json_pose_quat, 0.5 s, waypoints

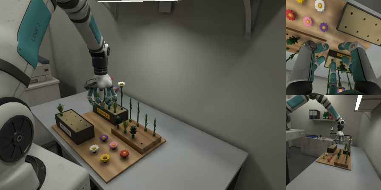R 599 215 178, -1 0 -100, 78 62 -1, 52, tips 0 -34 147, 33 -10 147, 20 28 147, -20 28 146, -33 -11 146. Camera -31 -311 589, 82 40 -41, 46 -89 4
{"arm": {"position": [0.599, 0.215, 0.178], "rotation": [0.005, -0.435, -0.901, 0.004], "gripper": 0.052, "thumb": [0.000, -0.034, 0.147], "index": [0.033, -0.010, 0.147], "middle": [0.020, 0.028, 0.147], "ring": [-0.020, 0.028, 0.146], "little": [-0.033, -0.011, 0.146]}}

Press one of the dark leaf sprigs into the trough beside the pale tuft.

{"arm": {"position": [0.622, 0.144, 0.138], "rotation": [0.001, -0.451, -0.893, 0.002], "gripper": 0.053, "middle": [0.020, 0.027, 0.147], "ring": [-0.019, 0.027, 0.146]}}
